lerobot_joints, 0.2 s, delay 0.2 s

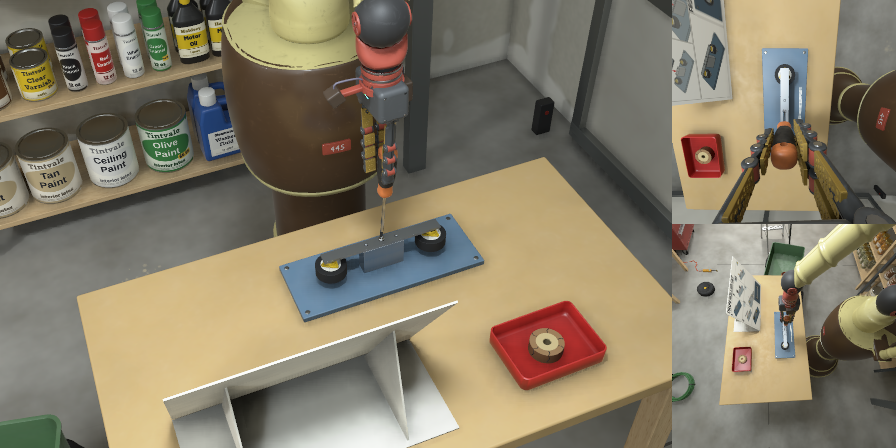R joints -1 -1 38 108 0 35 -97, 471 9 250, 1 0 -100, -99 -14 -1, 30. Torso joints 380. Base. Camera 1492 -328 1166, -70 17 -70, 28 96 -4
{"j1.pos": -1.0, "j2.pos": -1.5, "j3.pos": 37.5, "j4.pos": 108.2, "j5.pos": 0.0, "j6.pos": 35.1, "j7.pos": -97.0, "grip.pos": 23, "t1.pos": 379.8, "forward.pos": 0.0, "left.pos": 0.0, "turn_left.pos": 0.0}

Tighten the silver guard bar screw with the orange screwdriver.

{"j1.pos": -1.1, "j2.pos": -0.8, "j3.pos": 38.0, "j4.pos": 108.1, "j5.pos": -0.1, "j6.pos": 34.1, "j7.pos": -96.7, "grip.pos": 16, "t1.pos": 379.7, "forward.pos": 0.1, "left.pos": 0.1, "turn_left.pos": 0.0}
